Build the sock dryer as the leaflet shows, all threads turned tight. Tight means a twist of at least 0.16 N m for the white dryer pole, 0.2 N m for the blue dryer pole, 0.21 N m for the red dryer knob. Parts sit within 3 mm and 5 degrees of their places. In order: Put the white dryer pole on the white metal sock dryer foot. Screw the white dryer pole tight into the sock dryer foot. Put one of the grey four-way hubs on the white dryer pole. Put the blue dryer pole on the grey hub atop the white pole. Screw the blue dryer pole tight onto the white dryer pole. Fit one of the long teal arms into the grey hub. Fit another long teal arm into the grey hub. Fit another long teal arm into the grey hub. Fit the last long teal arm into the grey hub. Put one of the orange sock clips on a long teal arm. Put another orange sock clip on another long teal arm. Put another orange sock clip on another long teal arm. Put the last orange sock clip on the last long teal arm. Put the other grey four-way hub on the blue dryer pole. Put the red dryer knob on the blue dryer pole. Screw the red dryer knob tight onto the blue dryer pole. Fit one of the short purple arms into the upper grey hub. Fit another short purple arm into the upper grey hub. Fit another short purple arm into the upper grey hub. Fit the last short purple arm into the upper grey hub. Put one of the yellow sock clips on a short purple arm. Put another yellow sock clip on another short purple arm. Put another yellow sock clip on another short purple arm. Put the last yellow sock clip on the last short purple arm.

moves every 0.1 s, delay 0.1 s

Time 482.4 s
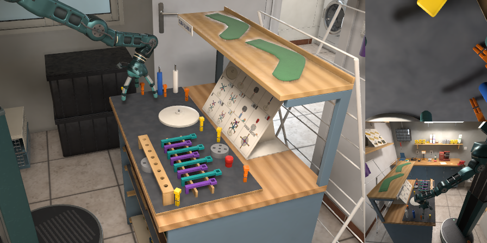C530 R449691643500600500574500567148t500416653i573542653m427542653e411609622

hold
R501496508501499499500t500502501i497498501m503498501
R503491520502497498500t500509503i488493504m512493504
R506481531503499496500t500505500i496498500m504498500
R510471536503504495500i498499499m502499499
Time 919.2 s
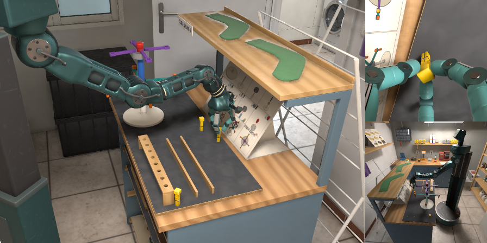C530 R537688559500600500401500485017t500483653i513507652m484509653e462633524

Ri496498498
hold
Rm507495497
hold
R500497500
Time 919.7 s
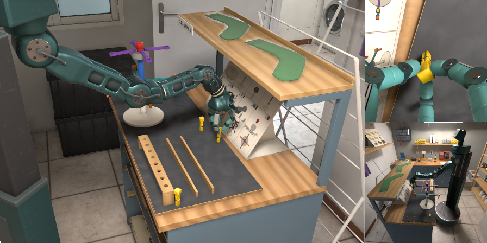C530 R537688559500600500401500485017t500483652i513507652m484509653e462633524

R498486502
R495473506500502500500
R486465517500506500500m507495496
R477464527500509500500m507494496
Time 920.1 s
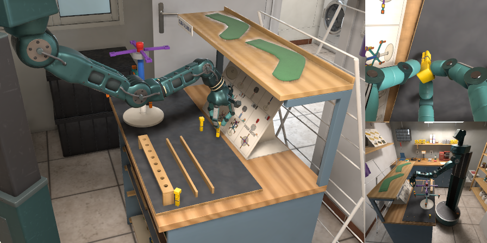C530 R534679562500600500401500489017t500483652i513507652m485509653e461632526

R469466535500511500500t500506498m507494496
R466468539499513500500t500507497i495497497m508494496
R465470541499513500500i494496497m509493496
R466471542500512501500t500508497m509493495
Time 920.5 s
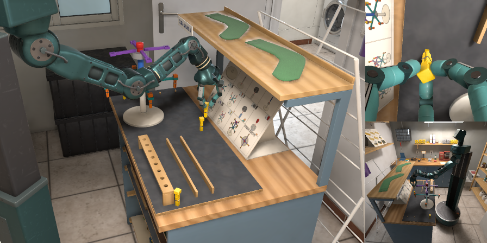C530 R520665578501600500400501507016t500483652i513507652m485509653e455629538

R468470542500510501500t500506498i495497498m508493496
R471468542500508501500t500505498i497498499m506494497
R473465543500505500500m506494496
R476463542t500506497m507494496
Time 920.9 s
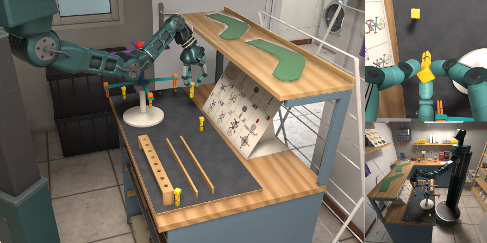C530 R507651596501600500402500519017t500483653i513508652m485509653e451617551

R479460540501498498500i496498498m507494496
R483456538502494497500m507494497
R486454534501488495500m507494497
R488453530501483494500m507494496
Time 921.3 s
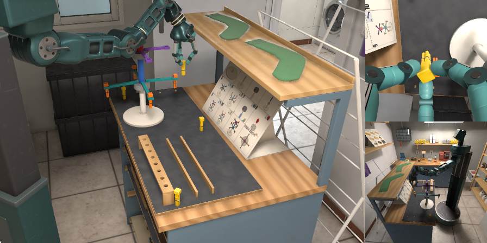C530 R500633612505600502401505510017t500483652i513508652m485509653e447600561

R485455530502479496500m507493496
R480459531502476498500i497498498m507493496
R469465530501473501500m507494496
R459470526499473503500m507493496
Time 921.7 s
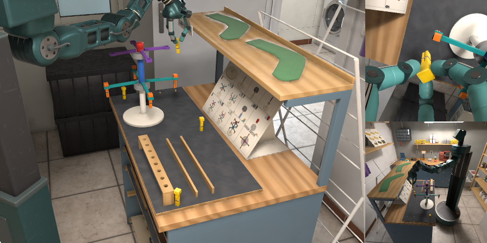C530 R491616625507600506403508476017t500483652i513508652m485509653e442590565

R451475520497474504500m507493496
R445479515496475504500m506493496
R443483511496476503500i497498499m506493496
R443487508497477502500m507493496
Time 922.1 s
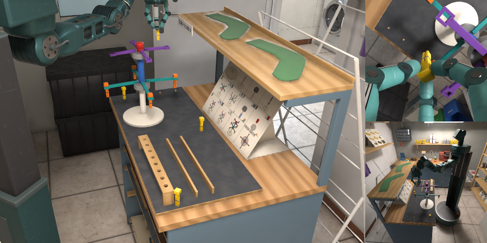C530 R468606632501600502418502442017t500483652i513508652m485509653e433586570

R448493505499479502500m507493496
R456498504500482501500m507493496
R470507502500487501500t500507497i496497498m508492496
R483514501500493501500t500506497i497498498m507493496
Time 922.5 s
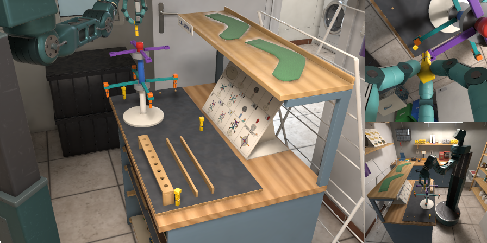C530 R449606633500600501436500423017t500483652i513508652m485509653e425592572

R494512500t500506498m506493497
Rm506493497
R501500500500500501500m507493496
Ri498498499m507493496
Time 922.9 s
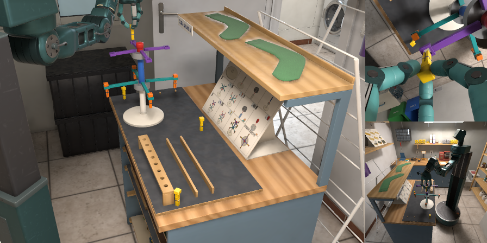C530 R448609633499600501438500421017t500483653i513508652m485509653e424595572

Rm507493496
R500501499m507493496
R500502499501500500500m507493496
R501503499501499501500m507493496
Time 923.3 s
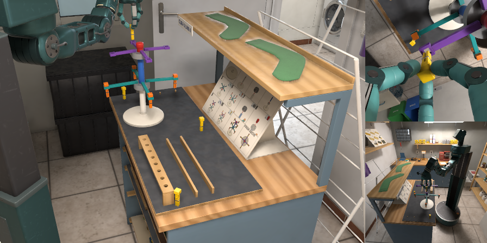C530 R447609633499600501438500421017t500483653i513508652m485509653e424596571

R501503500m507493496
R500504500m507493496
R499505500m507493496
R499505500m507493496
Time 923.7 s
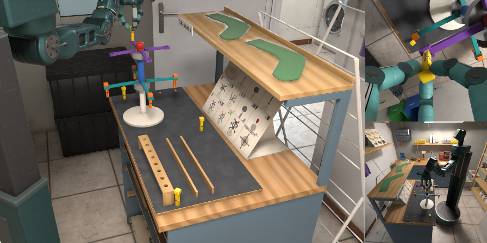C530 R448610633498600502439500421017t500483653i513508652m485509653e425597571

R500504500m507493496
R500503500m507493496
R501502500m507493496
Rm507493496
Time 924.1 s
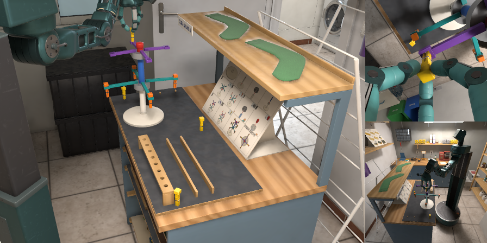C530 R448612633498600502439500421017t500483653i513508652m485509653e425599571

R500500499m507493496
Rm507493496
Rm507493496
R500501500m507493496
R500506500i498498499m507493496
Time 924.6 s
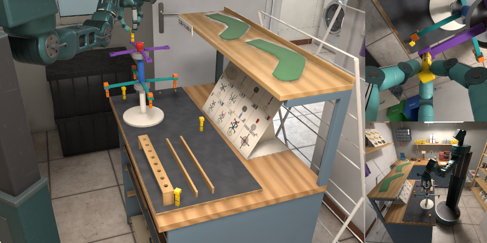C530 R448612633498600502439500421017t500483653i513508652m485509653e425599571

R500511500m507493496
R500515500m507493496
R500516500m507493496
R500514499m507493496
